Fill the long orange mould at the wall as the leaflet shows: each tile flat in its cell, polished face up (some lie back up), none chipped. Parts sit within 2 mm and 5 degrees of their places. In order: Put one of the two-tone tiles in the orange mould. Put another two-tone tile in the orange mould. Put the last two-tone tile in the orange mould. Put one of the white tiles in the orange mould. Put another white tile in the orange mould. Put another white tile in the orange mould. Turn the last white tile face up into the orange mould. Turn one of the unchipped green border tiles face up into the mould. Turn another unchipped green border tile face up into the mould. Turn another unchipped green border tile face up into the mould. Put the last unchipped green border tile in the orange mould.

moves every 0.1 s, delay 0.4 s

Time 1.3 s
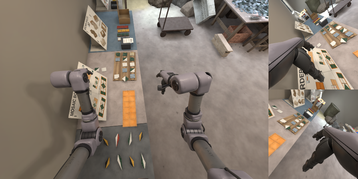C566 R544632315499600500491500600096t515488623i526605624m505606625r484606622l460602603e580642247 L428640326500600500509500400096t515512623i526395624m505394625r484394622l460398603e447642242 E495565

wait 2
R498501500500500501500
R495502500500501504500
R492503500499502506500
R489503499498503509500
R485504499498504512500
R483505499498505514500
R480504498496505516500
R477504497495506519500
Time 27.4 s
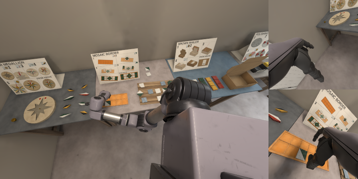C561 R442685325500600501501499600031t515515610i524579611m505544574r489540565l473538559e518652272 L391641185500600500598500480071t515512623i526395625m505456574r489460566l473462560e476643180 E422561

hold
B498500495
B494499482
B488499464
B484498450
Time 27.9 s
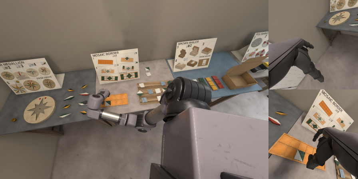C561 R442681325500600501501499600031t515515610i524579611m505543574r489540566l473538559e516652272 L391641185500600500598500480071t515512623i526395625m505456574r489460566l473462560e476643180 E422561

B481498442
B482498445
B484499453
B490499468
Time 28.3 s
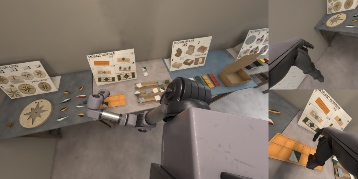C561 R442681325500600501501499600031t515515610i524579611m505543574r489540566l473538559e516652272 L391641185500600500598500480071t515512623i526395625m505456574r489460566l473462560e477643180 E422561

hold
hold
hold
hold
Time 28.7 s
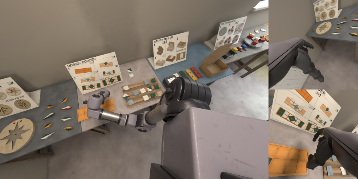C561 R442681325500600501501499600031t515515610i524579611m505543574r489540566l473538559e516652272 L391641185500600500598500480071t515512623i526395625m505456574r489460566l473462560e476643180 E422561

hold
hold
R502500501
R512503505500499500500
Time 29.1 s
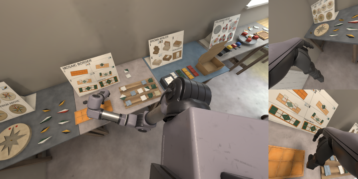C561 R442681325500600501501499600031t515515610i524579611m505543574r489540566l473538559e516652272 L391641185500600500598500480071t515512623i526395625m505456574r489460566l473462560e477643180 E422561

R523507511
R533510521500498500500
R536511530500497500500
R532511539500497500500
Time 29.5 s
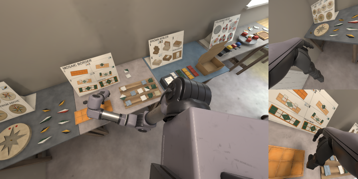C561 R443681325500600501501499600031t515515610i524579611m505543574r489540566l473538559e517652272 L391641185500600500598500480071t515512623i526395625m505456574r489460566l473462560e477643180 E422561

R526510544500497500500
R522509547500497500500
R520508547500497500500
R519509547500497500500
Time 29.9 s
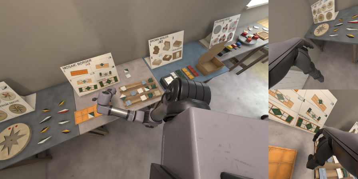C561 R455685334500600501498499600031t515515610i524579611m505543574r489540566l473538559e530655280 L391641185500600500598500480071t515512623i526395625m505456574r489460566l473462560e476643180 E422561

R520509548500497500500
R520508547500497500500
R520509548500497500500
R519509548500497500500
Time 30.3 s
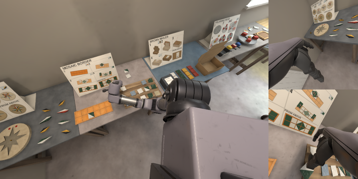C561 R465689354500600501493499600031t515515610i524579611m505543574r489540566l473538559e544653301 L391641185500600500598500480071t515512623i526395625m505456574r489460566l473462560e476643179 E422561

R519509548500497500500
R518508549501497500500
R515508549501496500500
R509507550500495500500
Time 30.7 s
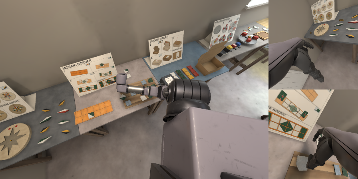C561 R474693375500600500489500599031t515515610i524579611m505543574r489540566l473538559e555644321 L391641185500600500598500480071t515512623i526395625m505456574r489460566l473462560e476643179 E422561

R504506552500494501500
R499506551501493501500
R497508546501494500500
R496515530501496500500
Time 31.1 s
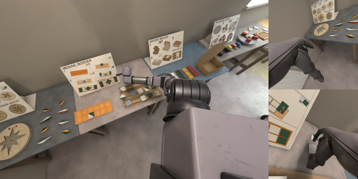C561 R482697396501600500483500599031t515515610i524579611m505543574r489540566l473538559e558634334 L391641185500600500598500480071t515512623i526395625m505456574r489460566l473462560e476643180 E422561

R497521514501498500500
R499516502
hold
hold
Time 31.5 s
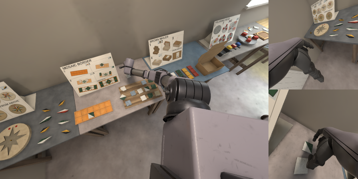C561 R482700418500600500474500597031t515515610i524579611m505543574r489540566l473538559e547631340 L391641185500600500598500480071t515512623i526395625m505456574r489460566l473462560e476643180 E422561

R499501500500499500500
hold
hold
hold
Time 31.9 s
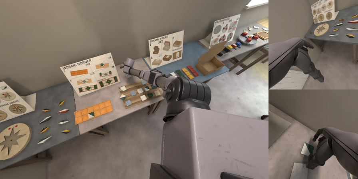C561 R482705422500600500473500596031t515515610i524579611m505543574r489540566l473538559e539632338 L391641185500600500598500480071t515512623i526395625m505456574r489460566l473462560e476643180 E422561

hold
hold
R499500499
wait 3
R499510501500501500500
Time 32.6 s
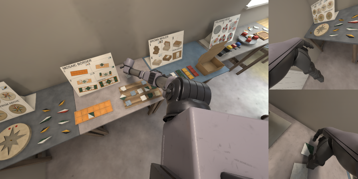C561 R482706422500600500472500596031t515515610i524579611m505543574r489540566l473538559e538632338 L391641185500600500598500480071t515512623i526395625m505456574r489460566l473462560e476643180 E422561

R499520502500502500500
R498520500
R499513499
R501507500
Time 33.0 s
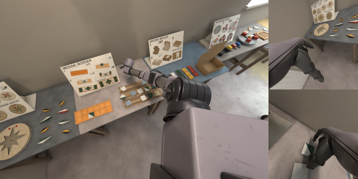C561 R482706422500600500472500596031t515515610i524579611m505543574r489540566l473538559e538632338 L391641185500600500598500480071t515512623i526395625m505456574r489460566l473462560e476643180 E422561

hold
hold
hold
Rt500501499i500498499
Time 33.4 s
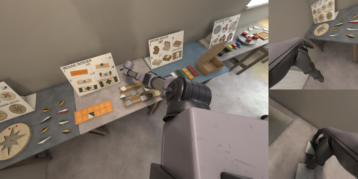C561 R481713422500600500474500596031t515515610i524579611m505543574r489540566l473538559e529633336 L391641185500600500598500480071t515512623i526395625m505456574r489460566l473462560e476643180 E422561

Rt500505499i500495499
hold
Rt500504499i500496499
Rt500501499i500496499
R500501500t501504499i500494498m500500498r500500498l500500499
R500499500m500500497r500500497l500500498
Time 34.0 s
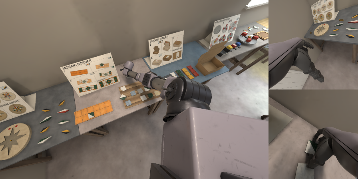C561 R481714422500600500474500596028t515517609i524576610m505543574r489540566l473538559e529633335 L391641185500600500598500480071t515512623i526395625m505456574r489460566l473462560e476643180 E422561

R500487500t501505499i500495499m500500497
R501472499m500500497r500500497l500500498
R500461493500497500500t500507499i499494499m500500497l500500498
R498460481499493500500i499493498m500500497r500501497l500500498
R495473463499489500500t500508498i499492497m500500497l500500498
R494489450499485500500t501509498i499491497m500500497r500501498l500501498
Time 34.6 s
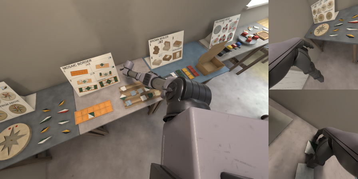C561 R481711422500600500474500596026t516517609i523573609m505543572r489540563l473538557e531633336 L391641185500600500598500480071t515512623i526395625m505456574r489460566l473462560e477643180 E422561

R494499444499483500500
R493501445499483500500t502510498i499489497m500501498r500501498l500501498
R492501445499482500500
R493501444499482500500t502512497i499488495m500501498r500501498l500501498
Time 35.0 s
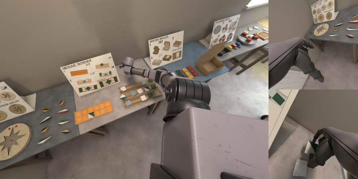C561 R480696414500600501465499594026t515518609i523574610m505544568r488541560l473538555e552629340 L391641185500600500598500480071t515512623i526395625m505456574r489460566l473462560e476643179 E422561

R494501445499483500500
R493501445499483500500
R492501445499483500500m500500498r500500498l500500499
R492501444499482500500
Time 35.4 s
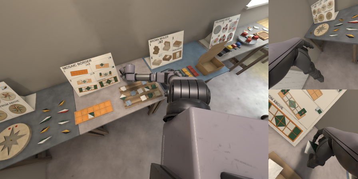C561 R477696390500600501442500582026t515518609i523573611m505544566r488542558l473539553e565629337 L391641185500600500598500480071t515512623i526395625m505456574r489460566l473462560e476643179 E422561

R494501446499483500500
R493501446499483500500
R489501446500482500500
R484501447500482500500
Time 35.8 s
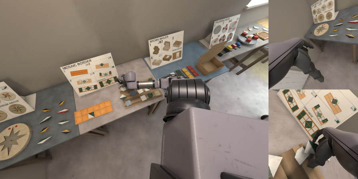C561 R474696366500600501423500564026t515518609i523573610m505545564r488543557l472540552e571634329 L391641185500600500598500480071t515512623i526395625m505456574r489460566l473462560e476643180 E422561

R477500450499482501500
R471501454499482500500
R464501459499482500500
R459501464499483500500
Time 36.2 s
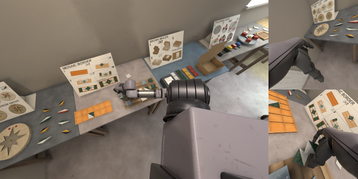C561 R471697342501600501409500542026t515518609i523573610m505545563r488542556l472540551e572643314 L391641185500600500598500480071t515512623i526395625m505456574r489460566l473462560e476643180 E422561

R455501471500484500500
R452501475500485500500
R450500478500486500500
R451501480500486500500
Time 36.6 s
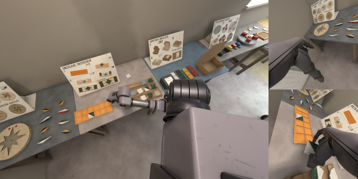C561 R458697321500600500401500516026t515518609i523573610m505545563r488542556l472540551e559653295 L391641185500600500598500480071t515512623i526395625m505456574r489460566l473462560e476643180 E422561

R454509481500487500500
R462517484500490500500
R478523490500494501500
R493524497500498501500
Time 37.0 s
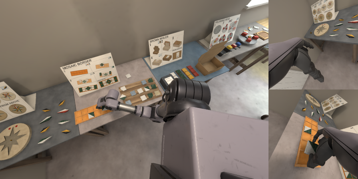C561 R438698310500600501400500493026t515518609i523573610m505545563r488542556l472540551e537656285 L391641185500600500598500480071t515512623i526395625m505456574r489460566l473462560e477643180 E422561

R501516501
R501505501
hold
hold
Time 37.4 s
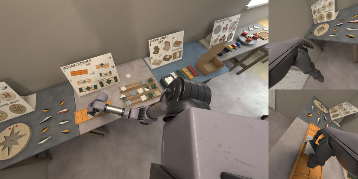C561 R422704303500600500403500477026t515518609i523573610m505545563r488542556l472540551e520653282 L391641185500600500598500480071t515512623i526395625m505456574r489460566l473462560e477643180 E422561

hold
hold
hold
R499505500
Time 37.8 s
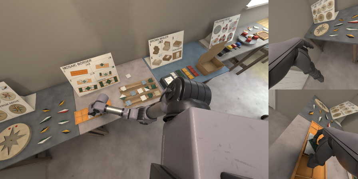C561 R422708303500600500403500477026t515518609i523573610m505545563r488542556l472540551e519653282 L391641185500600500598500480071t515512623i526395625m505456574r489460566l473462560e476643180 E422561

R498509500
R499509500
R500507500
hold
hold
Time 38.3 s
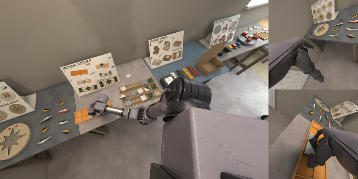C561 R421710303500600500403500478026t515518609i523573610m505545563r488542556l472540551e519653282 L391641185500600500598500480071t515512623i526395625m505456574r489460566l473462560e476643180 E422561

Rt501509498i499491497
R500500500t501503499i500497499
Rt500499500i500501500
R500499500
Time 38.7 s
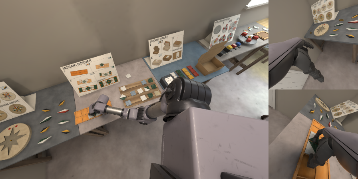C561 R421712303500600500403500478026t515517609i523573610m505545563r488542556l472540551e519653282 L391641185500600500598500480071t515512623i526395625m505456574r489460566l473462560e476643180 E422561

R500497500t500498500i500502500
R500494500t500497500i500503500m500499503r500499503l500499502
R501484501t500497501i500505501m500499507r500499505l500499504
R505474503499498500500m500499509r500499506l500498506
R518474510500492500500i500502501r500499506l500498505
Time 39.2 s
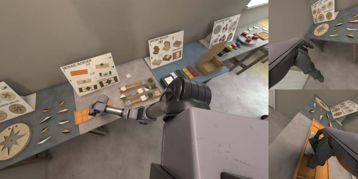C561 R421712303500600500403500478027t515517609i523574610m505545563r488542556l472540551e519653282 L391641185500600500598500480071t515512623i526395625m505456574r489460566l473462560e476643180 E422561

R533479518500487500500m500500505r500499505l500499504
R543488523500484499500r500499504l500500503
R546495525500481499500t500501500
R546499525499481500500m500500501
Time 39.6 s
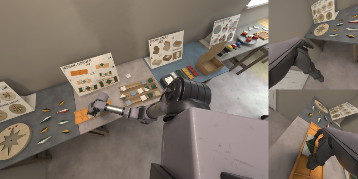C561 R423704304499600500403499475032t515514610i524579611m505543570r488541561l473538556e520653283 L391641185500600500598500480071t515512623i526395625m505456574r489460566l473462560e477643180 E422561

R548499526499481500500
R548499526499481499500
R546499525499481499500
R547499525499481500500
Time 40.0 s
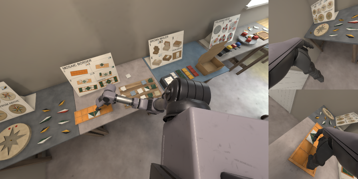C561 R441699314499600501413500451032t515514610i524578611m505543574r489540566l473538559e535654298 L391641185500600500598500480071t515512623i526395625m505456574r489460566l473462560e476643180 E422561

R548499526499480500500
R547499526500481499500
R547499526500481499500
R548499526499481500500
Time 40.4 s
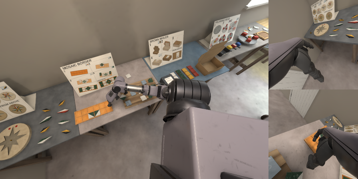C561 R462698324499600501430500429031t515515610i524578611m505543574r489540566l473538559e552645320 L391641185500600500598500480071t515512623i526395625m505456574r489460566l473462560e476643180 E422561

R547499526499482500500
R547498526500481499500
R547498526500481499500
R547499526500481499500
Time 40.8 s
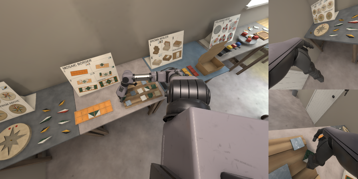C561 R482698335500600501453500412031t515515610i524578611m505543574r489540566l473538559e565627340 L391641185500600500598500480071t515512623i526395625m505456574r489460566l473462560e476643179 E422561

R548499526500481499500
R547498525500481500500
R547498526500481500500
R548500526500481499500
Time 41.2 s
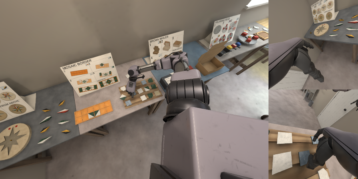C561 R502697346499600500480500402031t515515610i524578611m505543574r489540566l473538559e569606352 L391641185500600500598500480071t515512623i526395625m505456574r489460566l473462560e476643179 E422561

R544502524500482499500
R531511517500487499500
R516518508500494499500
R506515500500498499500
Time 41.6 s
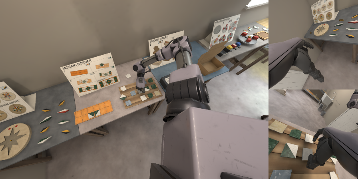C561 R523696357499600500508501400031t515515610i524578611m505543574r489540566l473538559e566589359 L391641185500600500598500480071t515512623i526395625m505456574r489460566l473462560e476643179 E422561

R501506500
hold
hold
hold
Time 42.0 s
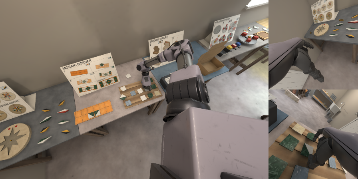C561 R534701362499600499523499403031t515515610i524578611m505543574r489540566l473538559e569592358 L391641185500600500598500480071t515512623i526395625m505456574r489460566l473462560e476643180 E422561

hold
hold
R500510501
R500520500
